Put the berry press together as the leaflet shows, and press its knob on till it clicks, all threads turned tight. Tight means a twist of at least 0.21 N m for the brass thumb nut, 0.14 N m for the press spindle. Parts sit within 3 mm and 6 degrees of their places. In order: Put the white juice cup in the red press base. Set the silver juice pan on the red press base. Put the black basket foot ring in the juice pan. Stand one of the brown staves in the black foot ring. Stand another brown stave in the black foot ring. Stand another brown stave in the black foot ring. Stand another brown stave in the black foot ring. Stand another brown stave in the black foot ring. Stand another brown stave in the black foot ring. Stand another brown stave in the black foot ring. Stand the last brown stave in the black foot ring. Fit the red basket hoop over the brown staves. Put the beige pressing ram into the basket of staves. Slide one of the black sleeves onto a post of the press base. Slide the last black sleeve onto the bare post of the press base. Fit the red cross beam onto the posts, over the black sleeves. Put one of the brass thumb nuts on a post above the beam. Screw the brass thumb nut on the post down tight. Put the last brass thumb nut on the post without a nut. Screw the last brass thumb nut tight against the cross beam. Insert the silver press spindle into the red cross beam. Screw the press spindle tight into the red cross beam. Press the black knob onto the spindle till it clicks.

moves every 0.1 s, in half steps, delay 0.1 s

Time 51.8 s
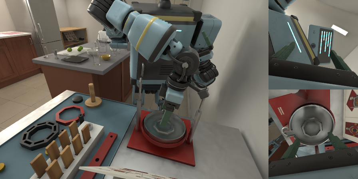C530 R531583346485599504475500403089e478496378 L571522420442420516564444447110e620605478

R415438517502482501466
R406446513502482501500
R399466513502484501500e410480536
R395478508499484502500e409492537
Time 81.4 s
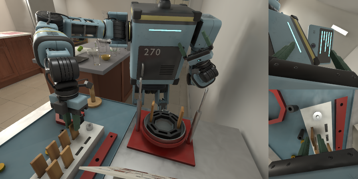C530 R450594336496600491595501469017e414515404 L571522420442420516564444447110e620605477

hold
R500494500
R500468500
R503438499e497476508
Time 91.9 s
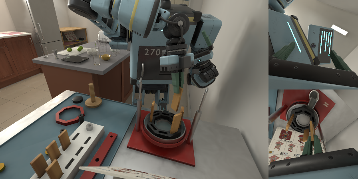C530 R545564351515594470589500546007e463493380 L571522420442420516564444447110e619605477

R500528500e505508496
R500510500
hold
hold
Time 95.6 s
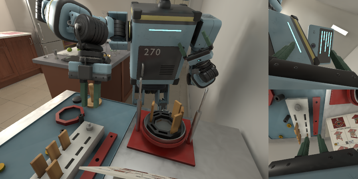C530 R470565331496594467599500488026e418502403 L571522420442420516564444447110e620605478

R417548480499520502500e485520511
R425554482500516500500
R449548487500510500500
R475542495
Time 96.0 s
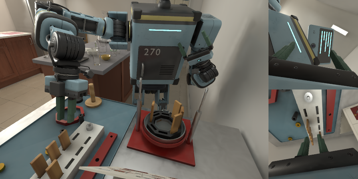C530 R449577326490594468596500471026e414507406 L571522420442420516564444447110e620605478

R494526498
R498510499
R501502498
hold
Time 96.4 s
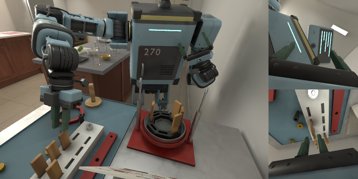C530 R446583325489594469595500469026e414510406 L571522420442420516564444447110e620605478

hold
R502524501
R502548501e500528493
R500552500e500532493
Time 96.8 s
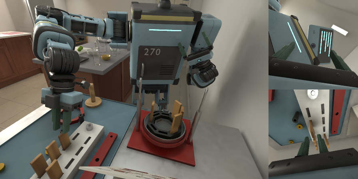C530 R446587325489594469595501469026e414511405 L571522421442420516564444447110e619605478

R498538499
R500518500
hold
hold
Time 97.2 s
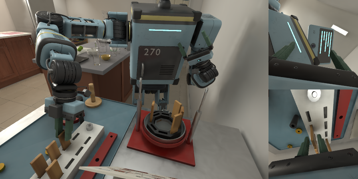C530 R446594325489594468595500469026e414515404 L571522420442420516564444447110e619605477

R500502500500502500474
hold
R500500500500500500500
hold
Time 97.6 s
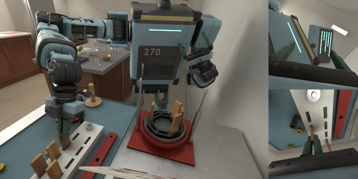C530 R446594325489594468595500468007e414516404 L571522420442420516564444447110e619605478

R500494500
R500466500
R503436499500502500500
R516424501500512500500
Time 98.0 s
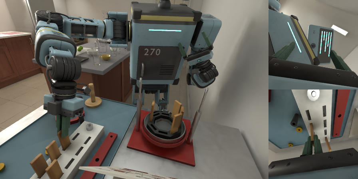C530 R446589325489594468595500468007e414515405 L571522420442420516564444447110e619605478

R532426503500524500500
R548438504500532500500e530462474
R558448503500536500500
R563456504502538501500
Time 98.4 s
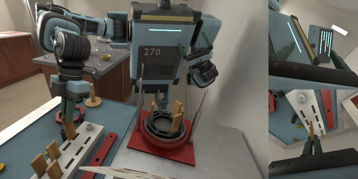C530 R453575325484594470589500454007e417508403 L571522420442420516564444447110e619605478

R566462506502538501500
R569466506500538500500
R569470506500538500500
R571474505500538500500e565472462
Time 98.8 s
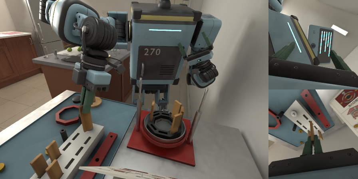C530 R469565327475594477569501428007e427502394 L571522420442420516564444447110e619605478

R573478506500538500500
R575478508500538500500
R575482508501538498500
R576484506500538500500
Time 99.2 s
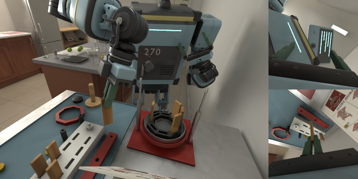C530 R483561328470594484548501413007e442497386 L571522420442420516564444447110e619605478

R576488506500538500500e576490474
R578492507500538500500e576494477
R578496507500538500500e577500480
R578504507500536500500e577508483
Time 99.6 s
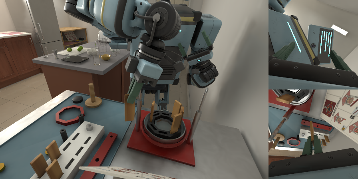C530 R502558330466594495517501402007e459495381 L571522420442420516564444447110e619605478

R578508507498538499500e579512484
R576518506498538499500e575520486
R573528506500536500500e576528489
R569536506500532500500e572532491
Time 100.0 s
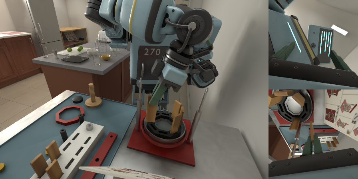C530 R519561332466594505488501401007e476498377 L571523420442420516564444447110e619605478

R562542506498528499500e562534494
R538548504500516500500e538534494
R514536500500506500500e515522496
R503526499e504514498
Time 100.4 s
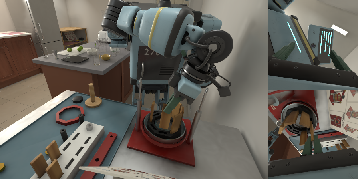C530 R530570333467594510472500404007e489505376 L571522420442420516564444447110e619605478

hold
hold
hold
R498514499
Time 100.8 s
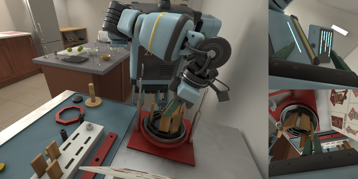C530 R530572333467594510471501404007e490507375 L571522420442420516564444447110e620605477

R498526499
R500532500
R502528501
R500518500
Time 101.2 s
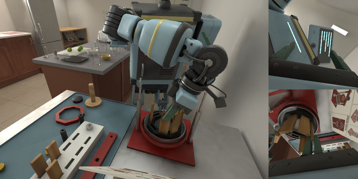C530 R530577333467594510471501404007e490510375 L571522420442420516564444447110e620605477

R500506500
hold
hold
R500502500500500500511
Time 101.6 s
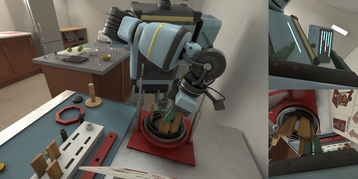C530 R530579333467594510471500404007e490511375 L571522420442420516564444447110e620605477

hold
hold
hold
R500492500
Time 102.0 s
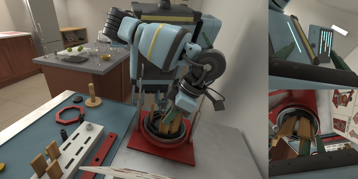C530 R530579333467594510471501404018e490511375 L571522420442420516564444447110e620605477

R500466500
R496438499499502497508
R482430495499512494500e478460507
R465440488497524493500e467464506
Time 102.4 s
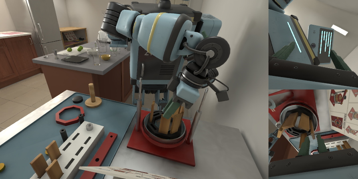C530 R530572333468594510471500404024e488508375 L571522420442420516564444447110e620605477

R455456481495530489500
R449470479496532488500
R447474478493532488500
R445480477492534490500
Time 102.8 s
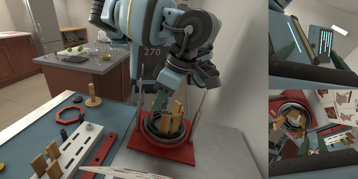C530 R519561328479597514449501414026e479502376 L571522420442420516564444447110e620605478

R444486479492534490500
R442492475492532490500e448492508
R442496475491532492500
R442498475490532493500
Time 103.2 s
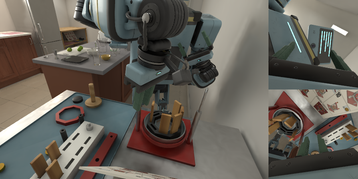C530 R508558324488599512431501428026e467500377 L571522420442420516564444447110e620605478

R440502474490534493500
R440506474488534492500
R439510475488532492500
R440510474489532495500
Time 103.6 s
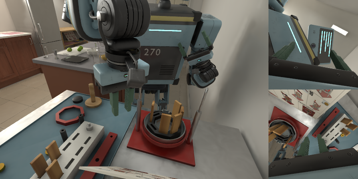C530 R494559317497600505413500450026e456501379 L571522420442420516564444447110e620605477

R442512475489532495500e465502512
R442514475488534497500
R440514474488534497500
R440520474488532497500
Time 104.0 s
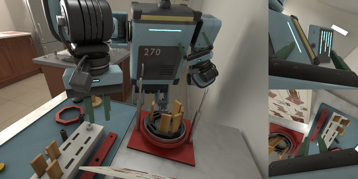C530 R481561312501600497403500474026e447502382 L571522420442420516564444447110e620605478

R439520473487532498500
R442522475486532500500
R444526476486534500500e476508510
R444528476487534501500e483508508
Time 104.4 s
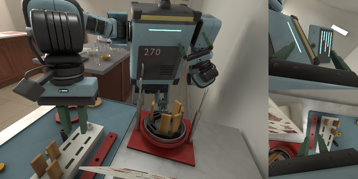C530 R467566306500599486400500499026e440505385 L571522420442420516564444447110e620605478

R445532477487532501500e485512504
R447538478489532502500
R453544480489528502500
R460552485491522503500
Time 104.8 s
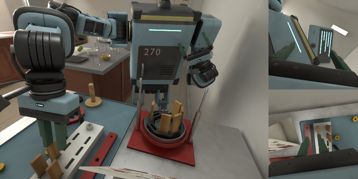C530 R456574301494597478403500524026e437508386 L571522420442420516564444447110e620605478

R475548490493512503500
R491536496497506501500
R498520499
hold
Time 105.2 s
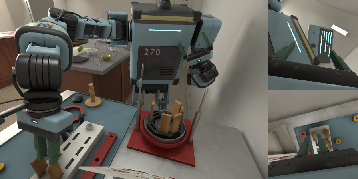C530 R451583299491596475405499532026e436513386 L571522420442420516564444447110e620605478

hold
hold
R500524500
R500548500
R500552500e506520495
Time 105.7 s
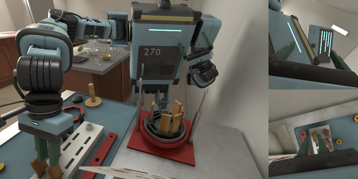C530 R451585299491596475405500532026e436514385 L571522421442420516564444447110e620605478

R500536500e506512495
R500520500
hold
hold
